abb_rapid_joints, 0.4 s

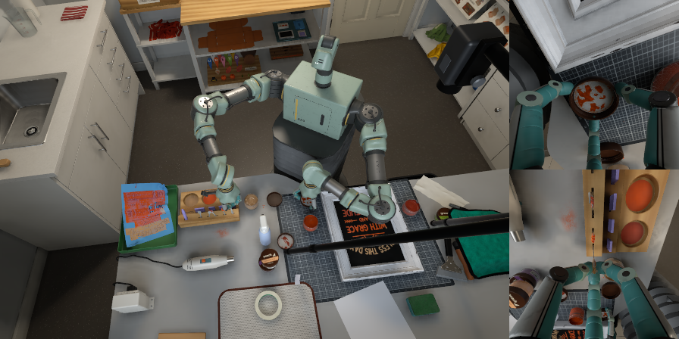R joints 107 23 -112 82 -100 93 20, 563 -128 142, 0 0 -100, -99 -12 0, 0, tips 0 -7 146, 6 3 146, -4 3 146. L joints 74 34 -92 136 -143 112 112, 324 118 16, 0 0 -100, 67 74 0, 66, tips 0 41 144, 36 -21 145, -35 -20 145. Torso joints 264. Base. Camera 945 308 1280, -43 -33 -84, -52 85 -7
T_ROB_R: MoveAbsJ [107.4,22.8,-112.4,82.2,-99.5,92.5,20.0], vmax, fine, tool0;
T_ROB_R: g_MoveTo 0.0;
T_ROB_R: Set_thumb [0.0,-7.2,145.7];
T_ROB_R: Set_index [5.6,3.3,146.0];
T_ROB_R: Set_middle [-4.2,2.6,145.8];
T_ROB_L: MoveAbsJ [74.5,34.1,-91.6,135.7,-143.3,112.4,112.5], vmax, fine, tool0;
T_ROB_L: g_MoveTo 66.4;
T_ROB_L: Set_thumb [0.0,41.5,144.3];
T_ROB_L: Set_index [36.5,-21.0,144.8];
T_ROB_L: Set_middle [-34.6,-20.2,144.7];
Set_torso [264.1];
Set_base [0.0,0.0,0.0];

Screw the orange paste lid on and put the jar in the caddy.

T_ROB_R: MoveAbsJ [104.0,22.8,-112.8,82.7,-101.2,89.3,22.3], vmax, fine, tool0;
T_ROB_R: Set_thumb [0.0,-8.4,145.9];
T_ROB_R: Set_index [6.6,3.2,146.1];
T_ROB_R: Set_middle [-5.2,2.6,145.9];
T_ROB_L: MoveAbsJ [79.9,34.1,-85.9,137.7,-135.9,116.1,112.0], vmax, fine, tool0;
T_ROB_L: g_MoveTo 51.8;
T_ROB_L: Set_thumb [0.0,23.9,139.2];
T_ROB_L: Set_index [16.3,-5.3,138.7];
T_ROB_L: Set_middle [-15.7,-9.0,138.9];
